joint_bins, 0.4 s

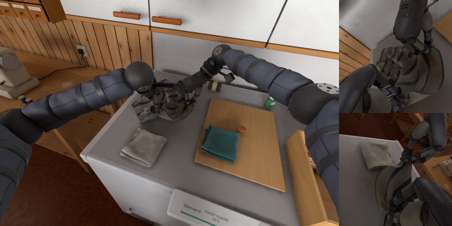R joints 87 21 -90 50 126 -78 -81, 629 -62 107, 2 0 -100, -25 97 -1, 0, tips 16 40 125, 24 50 125, 6 49 126, -10 43 56, -22 42 51. L joints 75 27 -71 105 47 -88 58, 568 68 140, 1 1 -100, -98 20 -1, 0, tips 15 -37 125, 24 -49 125, 6 -49 126, -10 -43 56, -22 -42 51. Torso joints 713. Base. Head 0 45. Camera 132 34 541, 71 -2 -71, 0 -100 2

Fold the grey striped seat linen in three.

142 152 125 166 120 166 190 0 128 128 128 128 128 128 128 128 128 128 128 128 128 128 128 137 135 136 122 140 136 103 0 128 128 128 128 128 128 128 128 128 128 128 128 128 128 128 129 128 128 128 128 128
